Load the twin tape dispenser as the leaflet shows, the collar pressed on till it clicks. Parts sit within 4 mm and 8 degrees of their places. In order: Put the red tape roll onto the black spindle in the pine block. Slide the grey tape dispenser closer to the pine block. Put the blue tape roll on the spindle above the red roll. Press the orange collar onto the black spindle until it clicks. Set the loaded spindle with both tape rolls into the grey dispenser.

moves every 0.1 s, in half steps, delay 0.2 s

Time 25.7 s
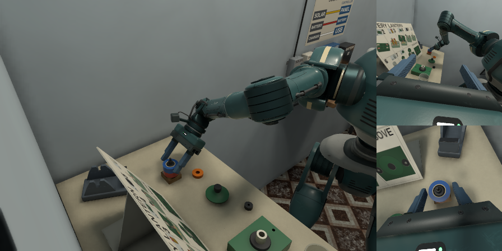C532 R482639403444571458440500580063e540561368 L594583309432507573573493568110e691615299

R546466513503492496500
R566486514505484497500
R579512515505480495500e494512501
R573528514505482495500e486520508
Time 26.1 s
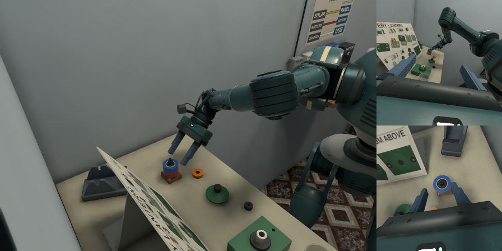C532 R490632406447572456436500577059e542557368 L594583309432507573573493568110e691615299

R563532512503484494500
R543522508
R526510505
R512504502500498500500
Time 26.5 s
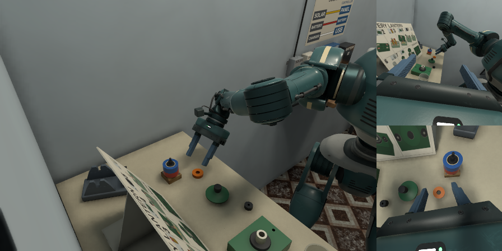C532 R505638409455576452427500569059e540562368 L594583309432507573573493568110e691615299

hold
hold
R500500500
hold
hold
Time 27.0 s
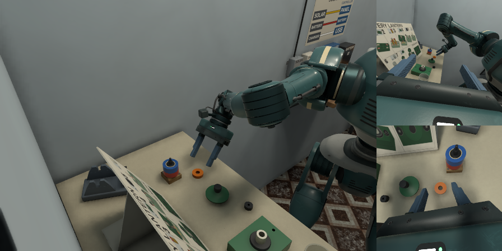C532 R507638409455575452426500568059e539563369 L594583309432507573573493568110e691615299

R498510498
R495520493
R490536488
R486546485500502500500
R488540488
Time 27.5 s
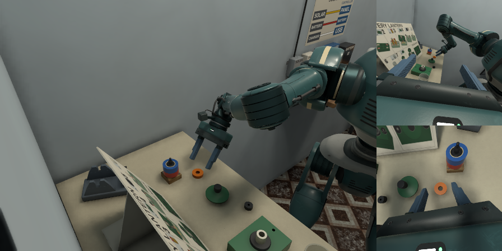C532 R507641408455575452426500568059e539565369 L594583309432507573573493568110e691615299

R493526493500500500460
R498514498500500500460
R500506500500500500460
R500500502500500500460
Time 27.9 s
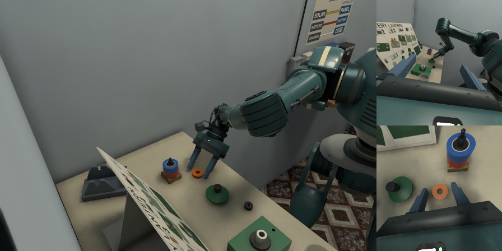C532 R504649406455575452427500568053e539569368 L594583309432507573573493568110e691615299

R500500500500500500461
R500500500
hold
hold
hold
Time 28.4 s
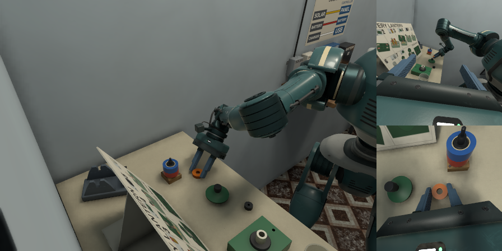C532 R504650406455575452427500568037e539570368 L594583309432507573573493568110e691615299

R500486500
R498468500
R491442494e513450494
R481420490
R469410490498498500500
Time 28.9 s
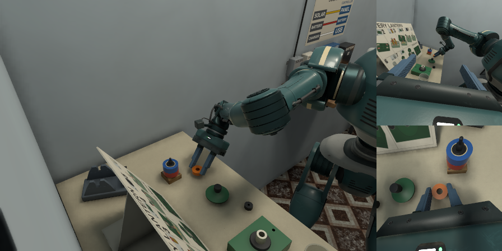C532 R504645406455575452427500568037e540568368 L594583309432507573573493568110e691615299

R457410488496496499500
R441418489496496501500
R430438491
R435490498502500500500
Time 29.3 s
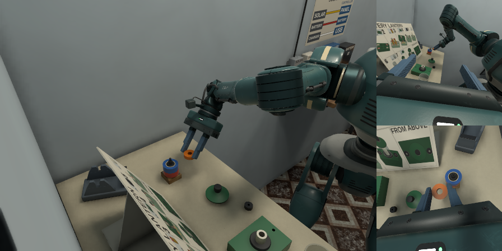C532 R496625403456575450426501567037e544554367 L594583309432507573573493568110e691615299

R448536505502504500500
R466544508502504500500e478524510
R485530505504504501500e491512504
hold
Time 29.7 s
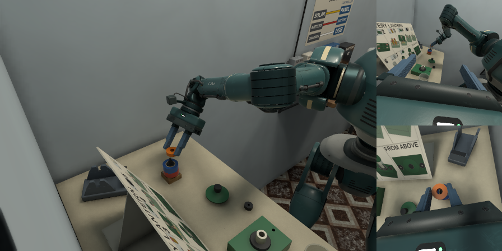C532 R483625403456575451426501567037e542554369 L594583309432507573573493568110e691615299

R500504500
hold
hold
hold
R500502500
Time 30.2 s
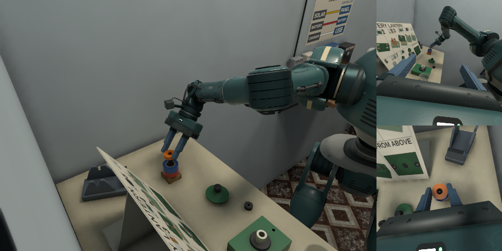C532 R482627404455576453427500568037e540555370 L594583309432507573573493568110e691615299

R500506498
R501510496
R500510498
R500510500
R500510500
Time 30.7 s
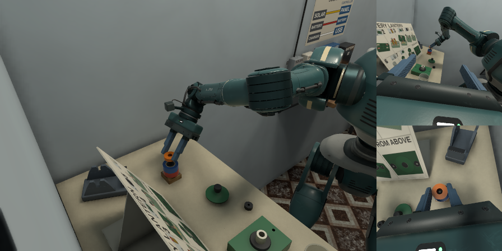C532 R482629403455576453427500568037e540556370 L594583309432507573573493568110e691615299

R500512500
R500512500
R500512500
R500510500
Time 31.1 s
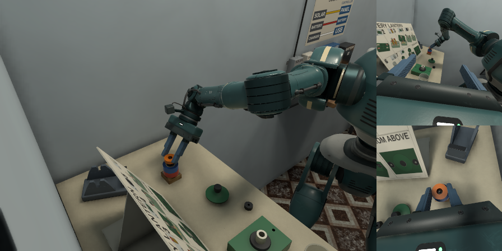C532 R482631403455576452427500568037e540558370 L594583309432507573573493568110e691615299

R500510500
R500512500
R500512500
R502514502
